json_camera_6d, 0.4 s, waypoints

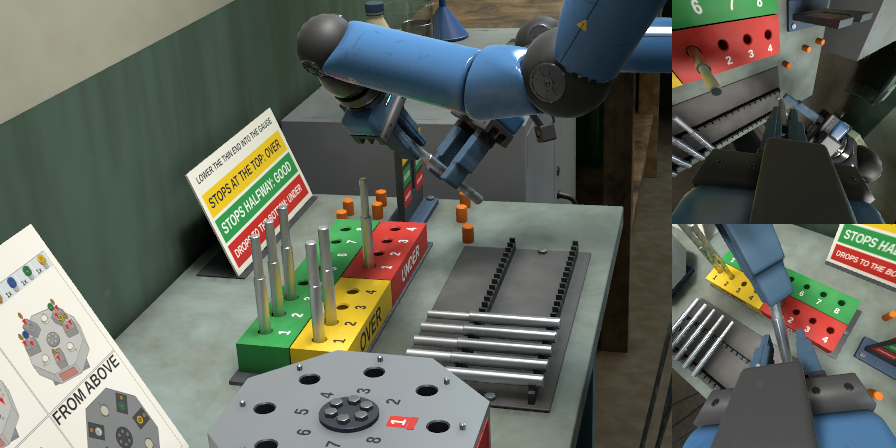R 153 -72 1564, -60 80 3, -39 -33 86, 34. L 102 -108 1528, 51 50 70, 37 -86 34, 12. Base. Camera 681, -8 -92 -37
{"right": {"position": [0.153, -0.072, 1.564], "rotation": [-0.698, -0.502, -0.511, -0.392, -0.330, 0.859], "gripper": 0.034}, "left": {"position": [0.102, -0.108, 1.528], "rotation": [-0.775, -0.088, 0.626, 0.375, -0.861, 0.343], "gripper": 0.012}, "base": [0.000, 0.000, 0.000]}

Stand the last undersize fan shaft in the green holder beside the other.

{"right": {"position": [0.176, -0.013, 1.507], "rotation": [-0.906, -0.371, -0.205, -0.147, -0.179, 0.973], "gripper": 0.034}, "left": {"position": [0.019, -0.075, 1.458], "rotation": [-0.827, -0.251, 0.503, 0.540, -0.606, 0.584], "gripper": 0.008}, "base": [0.000, 0.000, 0.000]}
